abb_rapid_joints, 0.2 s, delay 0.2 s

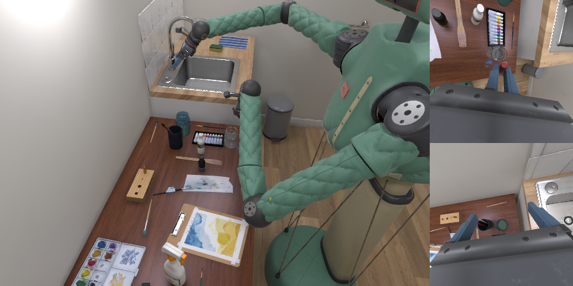R joints 79 78 -83 106 -118 56 41, 809 -580 436, 61 -5 -79, -8 -100 0, 109. L joints 43 3 -71 115 -144 91 72, 502 -320 307, 18 -47 -86, -33 -86 40, 12. Torso joints 861. Base. Camera 635 842 1130, -2 -75 -66, -100 1 2
T_ROB_R: MoveAbsJ [79.3,78.2,-83.4,106.5,-117.6,55.9,41.2], vmax, fine, tool0;
T_ROB_R: g_MoveTo 108.7;
T_ROB_L: MoveAbsJ [42.7,2.8,-70.7,115.2,-144.0,90.5,72.2], vmax, fine, tool0;
T_ROB_L: g_MoveTo 12.0;
Set_torso [861.4];
Set_base [0.0,0.0,0.0];

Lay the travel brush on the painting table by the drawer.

T_ROB_R: MoveAbsJ [79.3,78.2,-83.4,106.4,-117.6,55.9,41.2], vmax, fine, tool0;
T_ROB_L: MoveAbsJ [35.0,6.0,-64.2,117.9,-141.1,92.8,84.7], vmax, fine, tool0;
T_ROB_L: g_MoveTo 0.2;
Set_base [-0.1,0.0,0.0];
